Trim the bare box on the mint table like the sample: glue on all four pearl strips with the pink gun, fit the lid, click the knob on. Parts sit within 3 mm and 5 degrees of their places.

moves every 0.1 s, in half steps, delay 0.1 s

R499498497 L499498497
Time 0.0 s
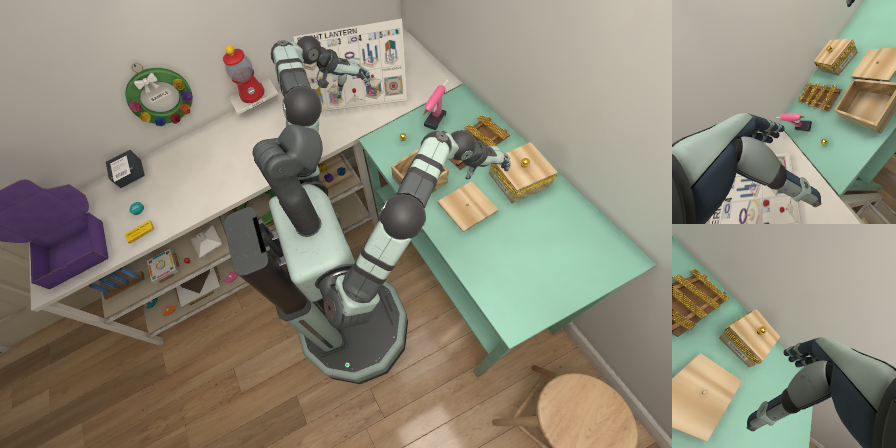C560 R558735411499600499594501534081t513490603i518589604m503590605r489590602e499671344 L470710483500600501406500467081t513510603i518411604m503411605r489410602e447658416

Lm500501500
Li498500500m500516499r500509501
Li497500500m500537488r500536496
Li496500500m501548468r502554473
Li497500500m502538463r502546457
Li498500500m502518471r502524461
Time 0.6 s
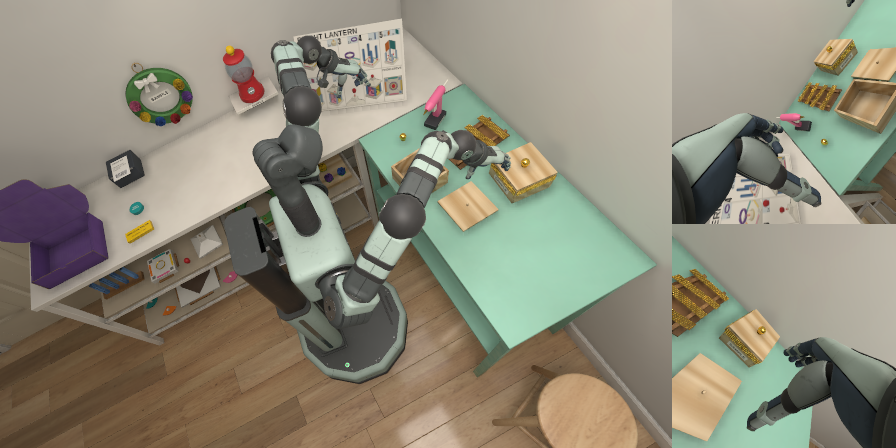C560 R558734411499600499594501534081t513490603i518589604m503590605r489590602e499671344 L470710483500600500406500467065t513510603i514411604m504454586r490455590e447658416

hold
Lm500502494r500501493
Lm500500496r500500496
Lr500499496 B503498495
B509495482
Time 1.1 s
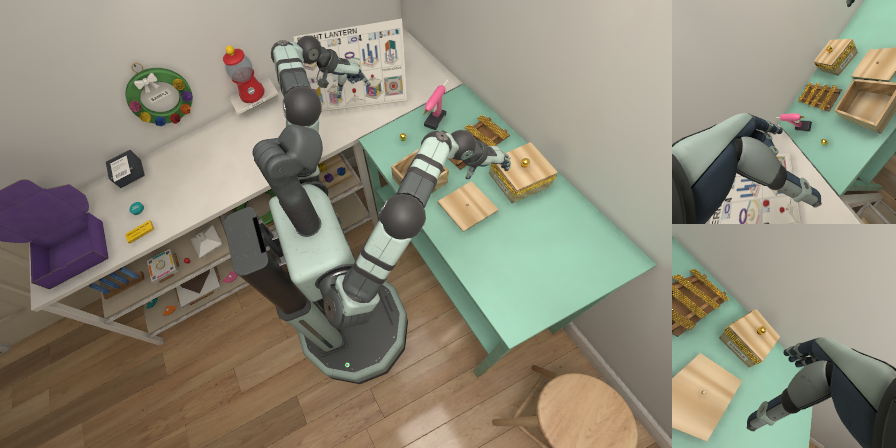C560 R558734411499600499594501533081t513490603i518589604m503590605r489590602e499671344 L471710483500600501406500467061t513511603i513411604m505464564r491467558e447658416

B517489465
B525484449
B531480438
B533478433
B532478434
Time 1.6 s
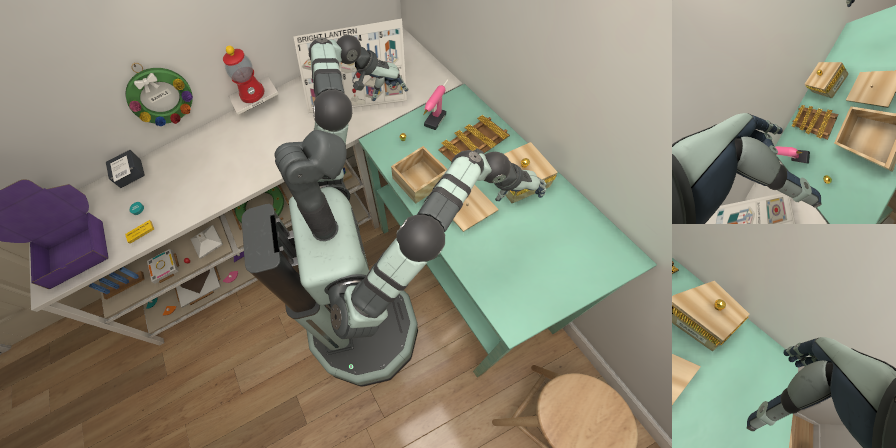C560 R578735385499600499598501517081t513490603i518589604m503590605r489590602e507671331 L503710470500600501401500483061t513511603i513411604m505463563r491466556e466658409

B529481441
B524485451
B516490467
B507495485
hold
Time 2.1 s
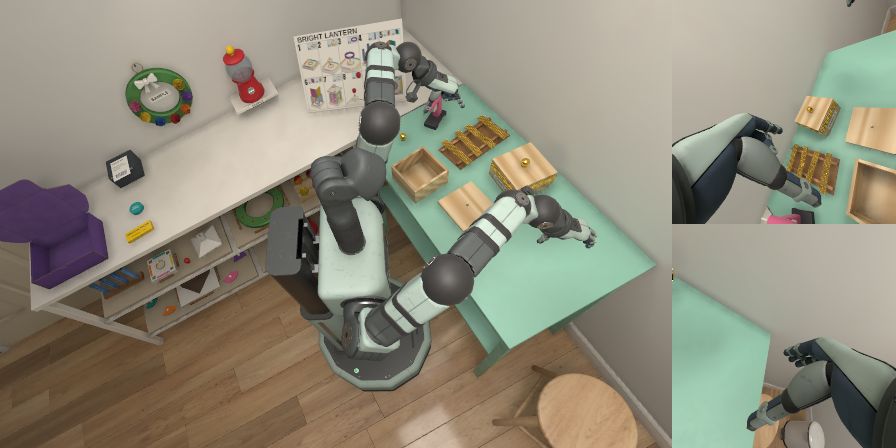C560 R594735353499600500600501500081t513490603i518589604m503590605r489590602e515671311 L536710450500600501400500501061t513511603i513411604m505463563r491466556e490658396

hold
hold
hold
hold
hold
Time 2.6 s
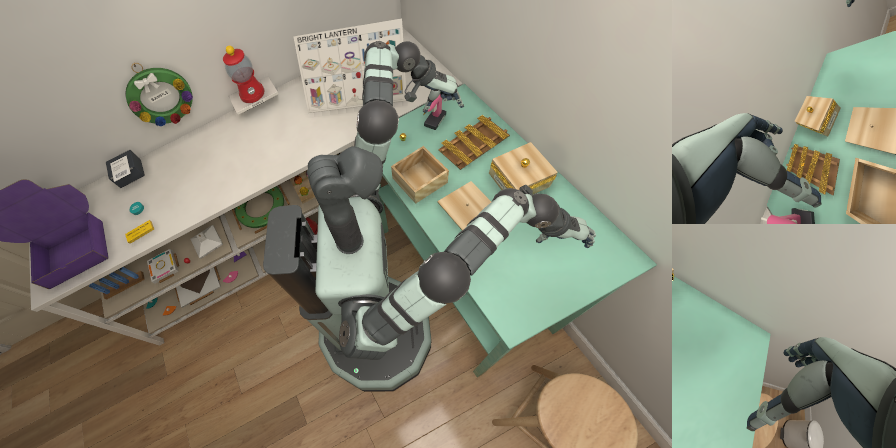C560 R593734355499600499600501500081t513490603i518589604m503590605r489590602e515671311 L535710451500600500400500500061t513511603i513411604m505463563r491466556e491658396

hold
hold
hold
hold
L522518494500498500500t500497501i500503501e506502496
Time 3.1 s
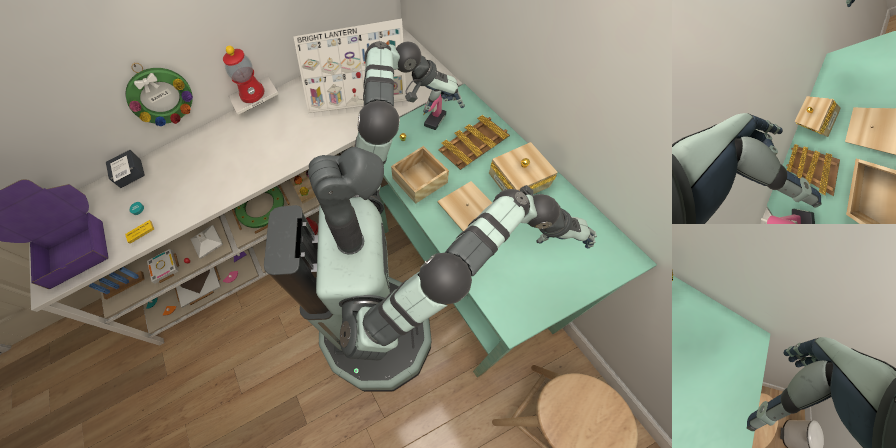C560 R593734354499600500600501500081t513490603i518589604m503590605r489590602e515671311 L535710451500600500400500500061t513511603i513411604m505463563r491466556e491658396

L545538492500494500500t500494501i500506501e521506492
L568560489500492500500t500491500i500509499
L584574487500490500500t500490495i500510494
L593582487501488498500t500489489i500510489
L593582487501488498500t500489487i500510488
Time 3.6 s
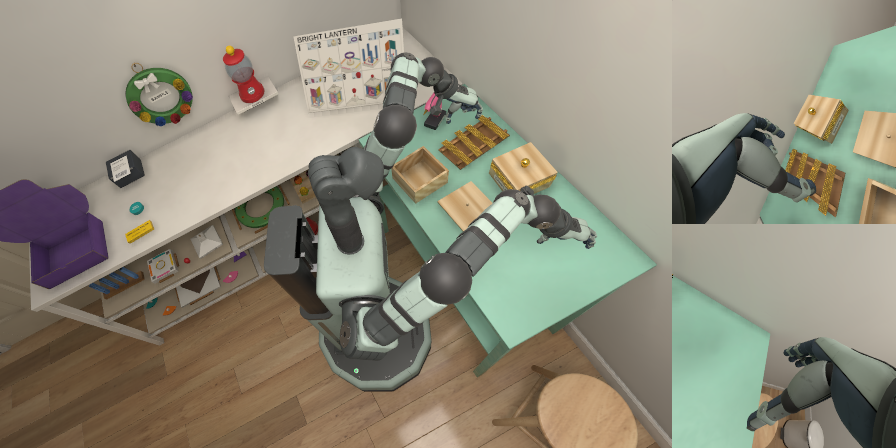C560 R594734354499600500600501500081t513490603i518589604m503590605r489590602e516671311 L551724449500600500400500494044t513500602i513423602m505463563r491466556e499661394

L592582490501488498500t500490490i500510492
L589582498501488498500t500490495i500510496
L581582520501484498500t500498499i500502499
L569582546501480498500t501487497i502512496m500500498r500500498e572556534
L552576575501478498500t500498500i500502500m500500499r501500500e563556554
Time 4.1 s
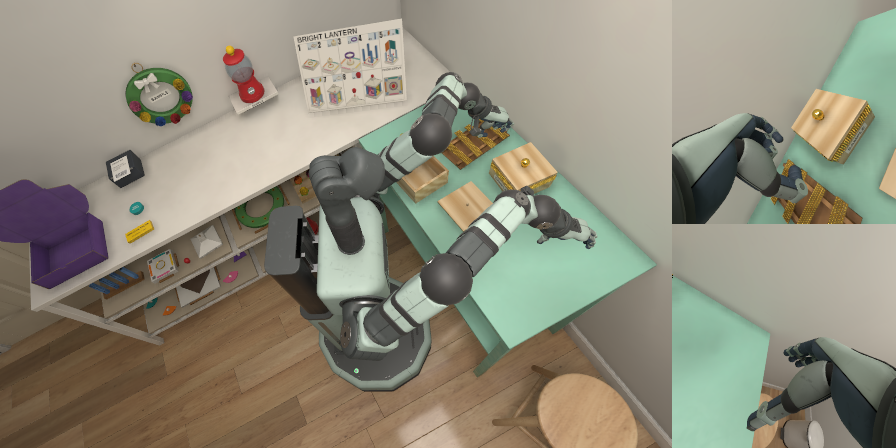C560 R594734354499600500600501500081t513490603i518589604m503590605r489590602e515671311 L575746451500600500402500482025t513487591i513436592m505463563r491466556e518672395

L534570596502476496500t500496499i500504499
L523564606502474496500t501490497i502509497m500500498r500500499
L520562607501474498500t500501500i499498501m500500501r500500501
L522562604501476498500i499496501
L520564598503476499500r500500501
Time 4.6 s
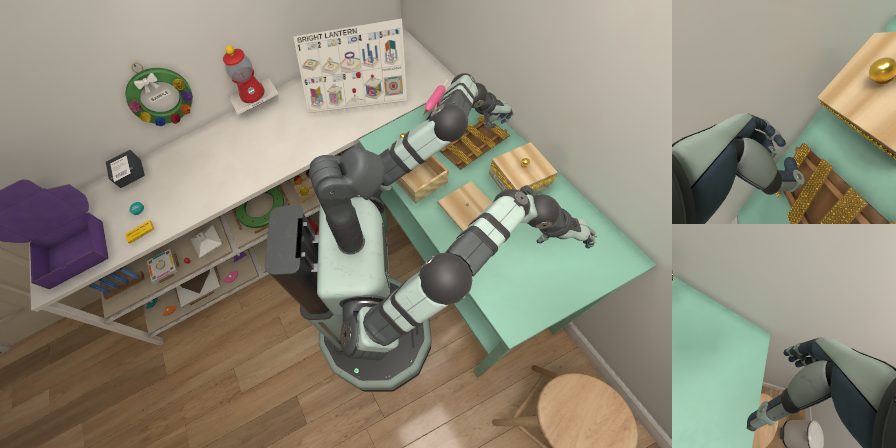C560 R593734354499600500600501500081t513490603i518589604m503590605r489590602e515671311 L584765476502600500408501461012t514478589i515443590m505463561r492466555e531686414

L517568586503480497500
L514570567502484496500
L505558537501490498500
L501542513
L498522499
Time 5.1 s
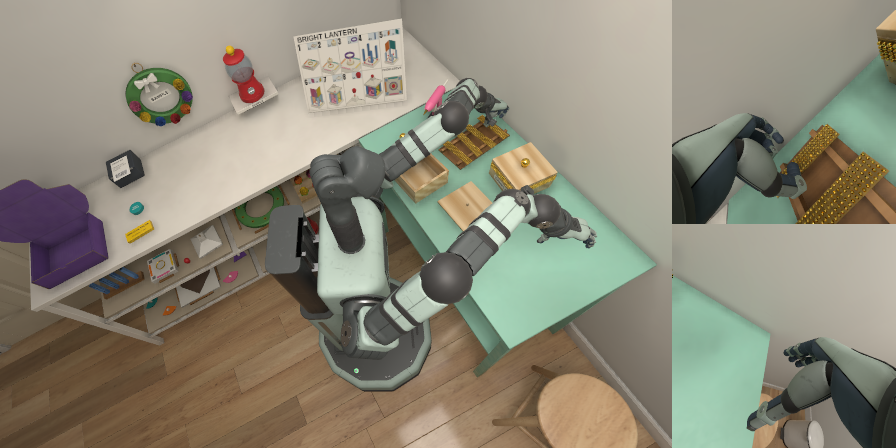C560 R594734355499600499600501500081t513490603i518589604m503590605r489590602e515671311 L589782494502600501415503448020t513483590i514438591m505463562r492466556e535701430

hold
hold
hold
hold
hold
L497496497
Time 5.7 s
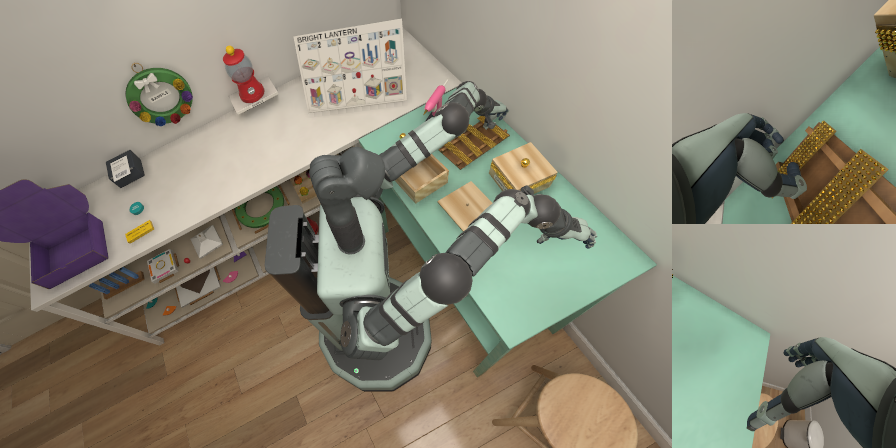C560 R594734354499600500600501500081t513490603i518589604m503590605r489590602e515671311 L589784494503600501415503448020t513483590i514438591m505463562r492466556e536703431

L495494496
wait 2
L499498497
hold
L501504498
L505512498
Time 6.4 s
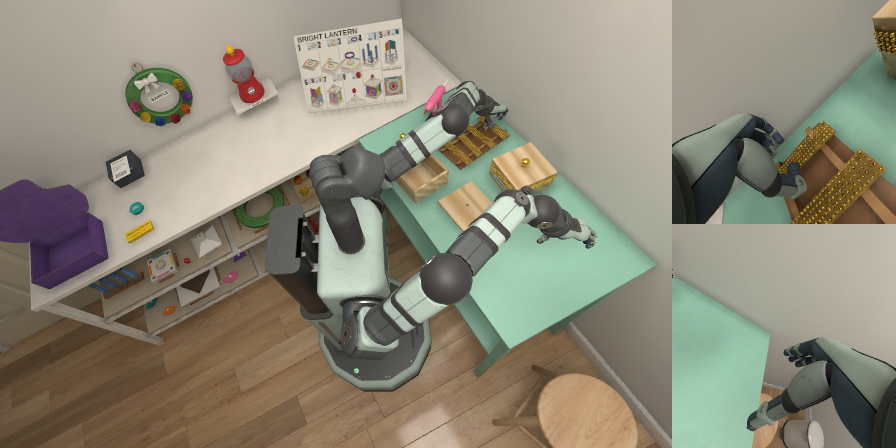C560 R594734354499600500600501500081t513490603i518589604m503590605r489590602e515671311 L588784494503600501415503448020t513483590i514438591m505463562r492466556e536702430

L507522499500498500500
L507528499
L505526498e511530500
L501520498e509526500
L499510497e504514502
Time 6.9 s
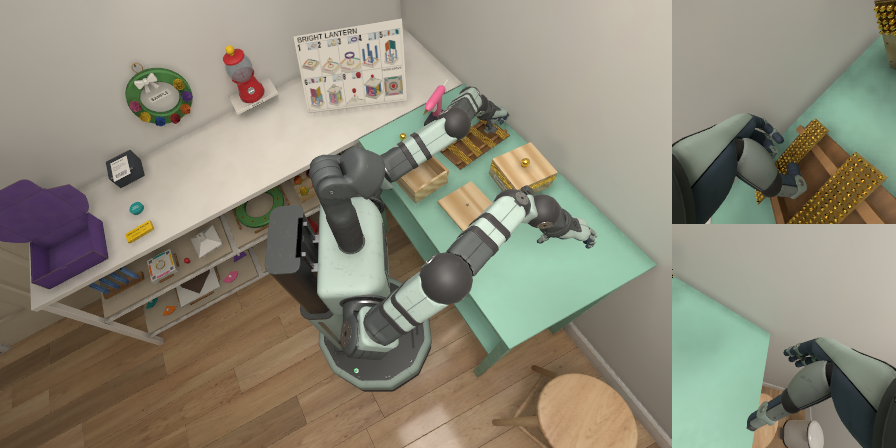C560 R594734354499600499600501500081t513490603i518589604m503590605r489590602e515671311 L591790494502600501415503447020t513483590i514438591m505463562r492466556e537707431

hold
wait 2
Lt501497500i501503500
Lt501495500i501505500
hold
Li500505500
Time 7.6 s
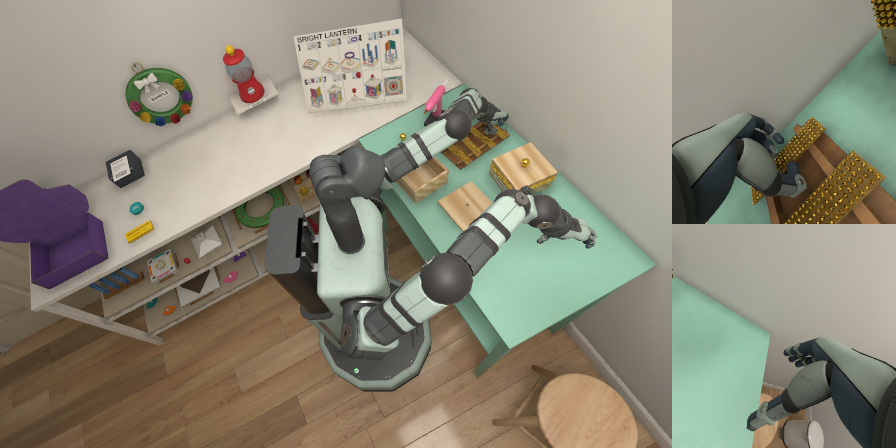C560 R594734354499600500600501500081t513490603i518589604m503590605r489590602e515671311 L590792494503600501415503447017t514481590i514440591m505463562r492466556e538709431

Li500504500
Lt500499500i500504500
Lt500502500i500501500
Lt500499499i500502499m500500499r500500499
Lt500498499m500500497r500500497
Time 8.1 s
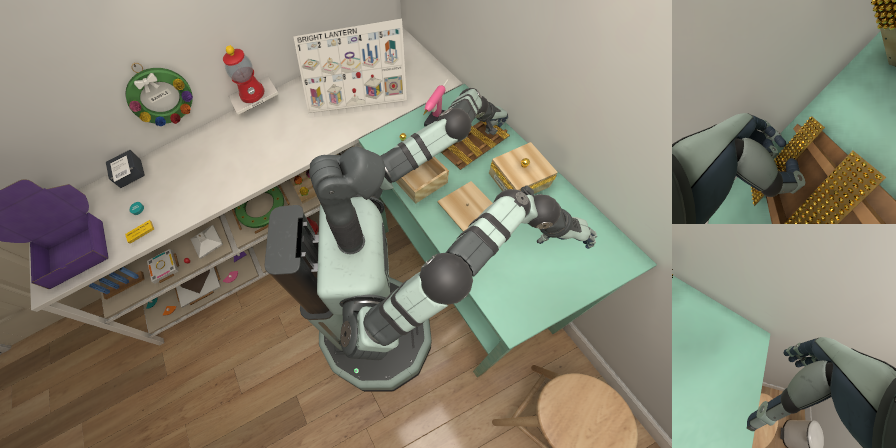C560 R594734354499600500600501500081t513490603i518589604m503590605r489590602e515671311 L590791494503600501415503447013t514479591i514445591m505463562r492466556e538709431

Lt500495499i500504499
Lm500500497
Li501505499m500500497r500500498
Lr500500498
Lr500501499
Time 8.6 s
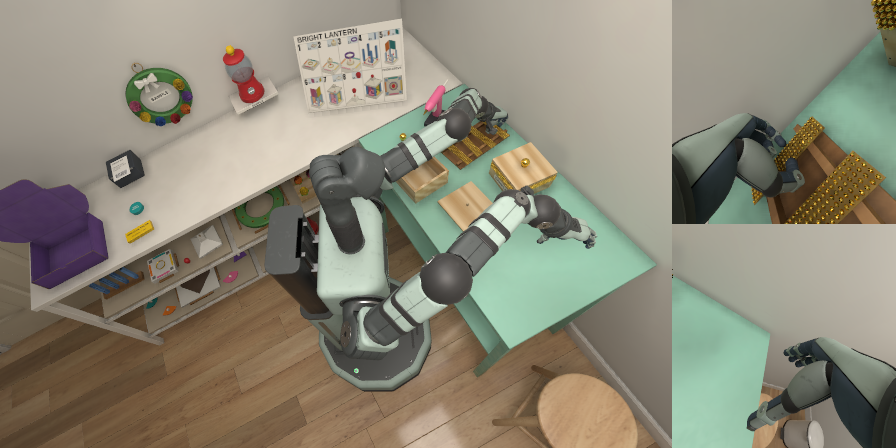C560 R594734354499600500600501500081t513490603i518589604m503590605r489590602e515671311 L590791494503600501415503447012t514478591i514445592m505463558r492466552e538709431

Lr500501499
hold
Lr500501499
Lr500501499
Lr500501499
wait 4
Le495496507
Le484482521
Le475472533
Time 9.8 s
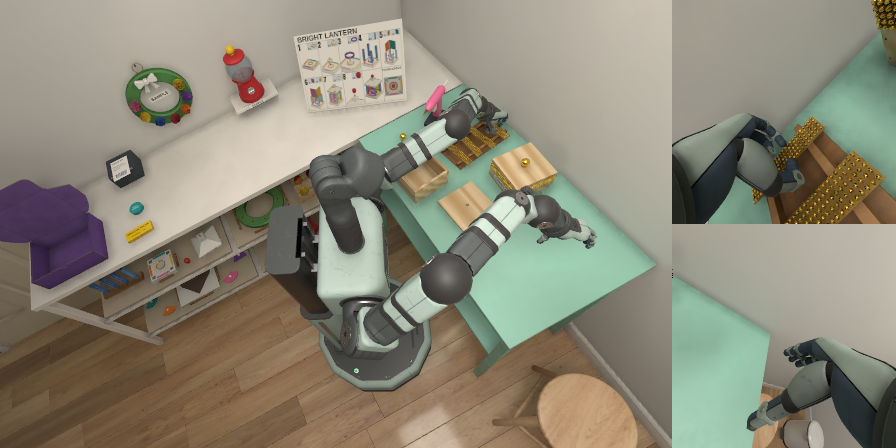C560 R594734354499600500600501500081t513490603i518589604m503590605r489590602e515671311 L590791494503600501415503447011t514478591i515445592m505463557r492468550e537708432

Le470472537
L499500497e469478541
Le468484543
Le466488542
R499500487503502499500t500502501i500498501m500497500r500497500 L497494497e471490535
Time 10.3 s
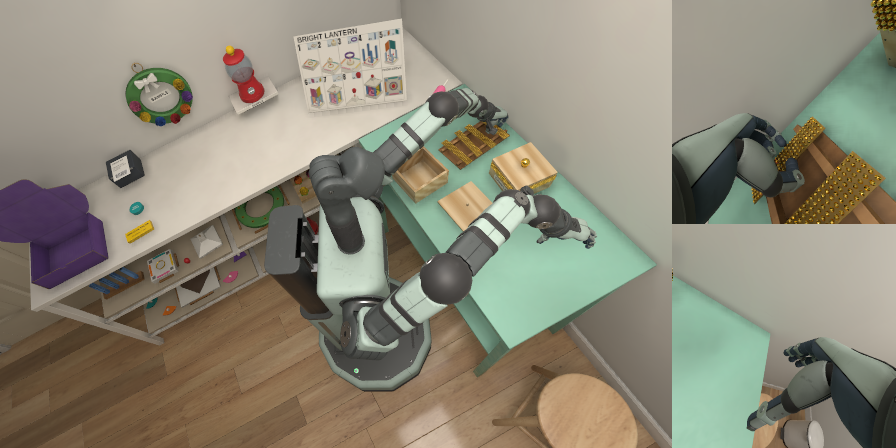C560 R593734354499600500600501500081t513490603i518589604m503590605r489590602e515671311 L591791494503600501415503447011t514478591i515445592m505463557r492468550e529701441

R500506461510510493500t500505501i500495501m500495500r500495500 L497482497e481488518
R500510426516518488500t500504501m500495500 L498464495e488480501
R499516393523522482500t500504501i500498501m500499500r500497500 L497442488
R499518373530526481500t500511502i500496501m500498500 L495430472
R499522368533528480500t500501500i500499500 L489430447
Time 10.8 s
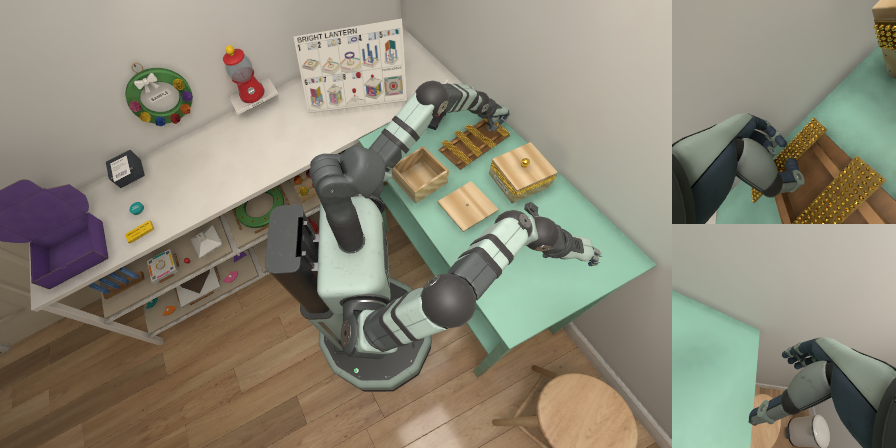C560 R595737341508599509599493489079t513494604i518584605m503585605r490585602e514669296 L590785493503600501415503447011t514478591i515445592m505463557r492468550e523694445

R500522371534528478500 L483438425
R502522372536526479500 L482442413
R501522369538524479500 L480446406
R502524367539522480500 L480448402e481446419
R501524369541520481500 L478452401
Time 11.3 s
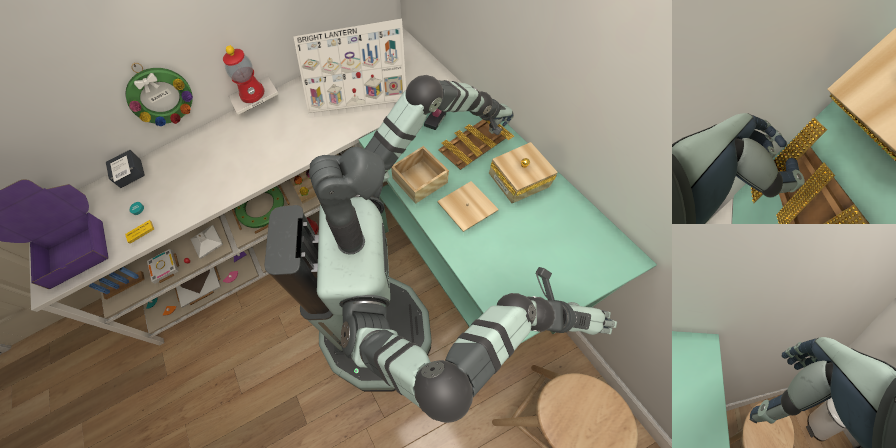C560 R596742308531588535591483462076t513496605i518583605m503584605r490584602e508677261 L587769474503600501415503447011t514478591i515445592m505463557r492468550e517677431

R504524368541520481500e441610377 L479460399
R503524370543518482500e434624392 L478472396
R502526372542516484500 L478486396
R504526373542514484500 L478494396
R504526373545512483500 L478498396
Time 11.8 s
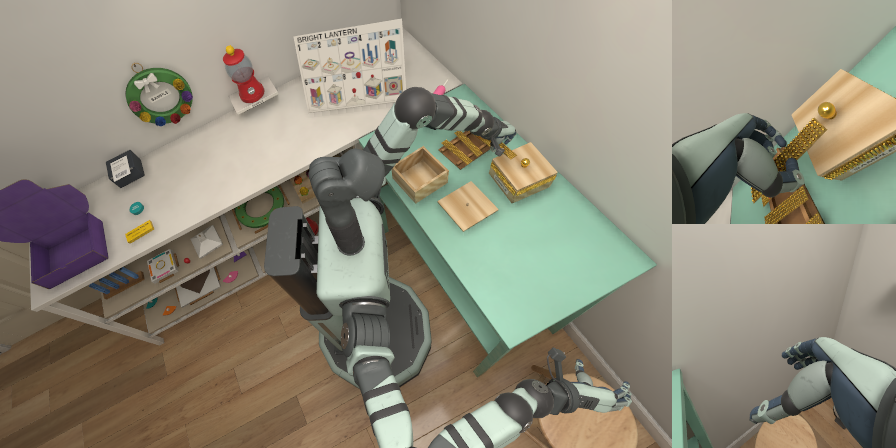C560 R598748274552563558580488441076t513495604i518583605m503584605r490584602e491705232 L581760447503600502415503447011t514478591i515445592m505463557r492468550e511667410

R503524383544510485500 L479498405
R500518410533508489500 L482500427e483494455
R500508445521506492500 L488500453e488496477
R500502480 L495502482499500502500
R499498497
